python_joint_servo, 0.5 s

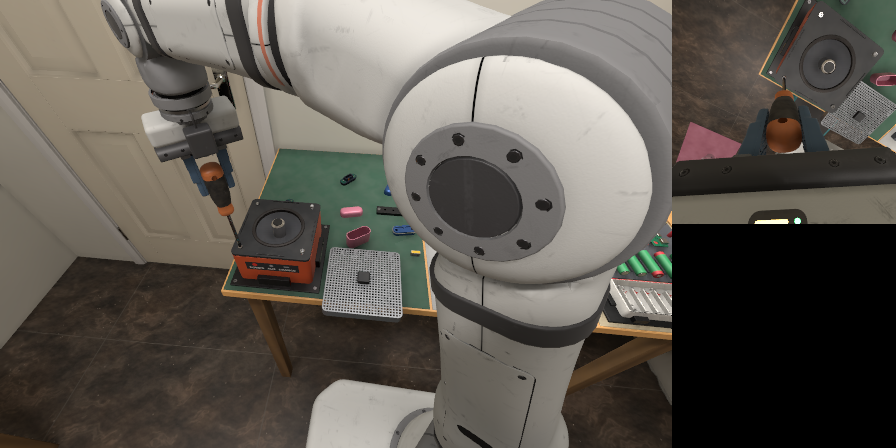R joints -55 12 86 0 82 -163, 341 401 267, 0 0 -100, 61 -79 0, 31. Torso joints 352. Base. Head 8 48. Camera 1 161 580, 66 9 -74, 14 -99 0
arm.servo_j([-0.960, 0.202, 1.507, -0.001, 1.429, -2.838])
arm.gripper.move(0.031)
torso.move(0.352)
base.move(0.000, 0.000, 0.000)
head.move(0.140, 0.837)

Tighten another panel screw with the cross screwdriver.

arm.servo_j([-0.963, 0.214, 1.499, 0.002, 1.430, -1.722])
arm.gripper.move(0.022)
